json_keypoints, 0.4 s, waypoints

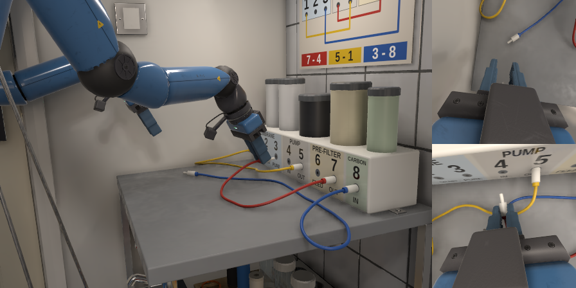R 610 72 67, 48 6 -88, 11 -99 -1, 13. L 364 237 140, 48 3 -88, 2 -100 -3, 26. Camera 199 -763 277, 32 93 -18, 94 -33 -4
{"right": {"points": [552.1, 64.8, 172.0, 607.9, 88.3, 67.0, 611.5, 55.3, 66.8]}, "left": {"points": [306.5, 232.7, 245.2, 364.2, 213.7, 139.1, 363.2, 259.8, 140.4]}}

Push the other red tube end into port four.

{"right": {"points": [583.3, 71.2, 160.1, 641.1, 82.1, 55.0, 641.2, 62.1, 54.9]}, "left": {"points": [306.2, 232.5, 245.3, 363.9, 213.4, 139.2, 363.0, 259.6, 140.5]}}
